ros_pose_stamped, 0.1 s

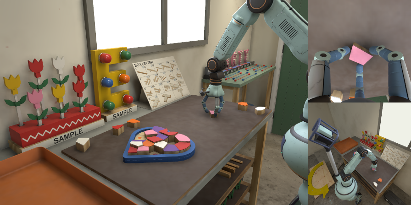R 455 -87 38, 0 0 -100, 65 -76 0, 52, tips 0 -34 147, 30 17 146, -30 17 147. Base. Camera -68 1036 481, 61 -73 -31, -77 -64 -2
pose: {position: {x: 0.4549, y: -0.0867, z: 0.0379}, orientation: {x: -0.938, y: -0.346, z: 0.000, w: 0.001}}
gripper: {position: 0.0524}
thumb: {thumb_x: 0.0000, thumb_y: -0.0343, thumb_z: 0.1469}
index: {index_x: 0.0295, index_y: 0.0170, index_z: 0.1463}
middle: {middle_x: -0.0296, middle_y: 0.0170, middle_z: 0.1468}
base: {forward: 0.0000, left: 0.0000, turn_left: 0.000}

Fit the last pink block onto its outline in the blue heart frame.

pose: {position: {x: 0.4547, y: -0.0869, z: 0.0380}, orientation: {x: -0.938, y: -0.346, z: 0.000, w: 0.001}}
gripper: {position: 0.0496}
thumb: {thumb_x: 0.0000, thumb_y: -0.0313, thumb_z: 0.1469}
index: {index_x: 0.0275, index_y: 0.0159, index_z: 0.1468}
middle: {middle_x: -0.0271, middle_y: 0.0154, middle_z: 0.1469}
base: {forward: 0.0000, left: 0.0002, turn_left: 0.000}
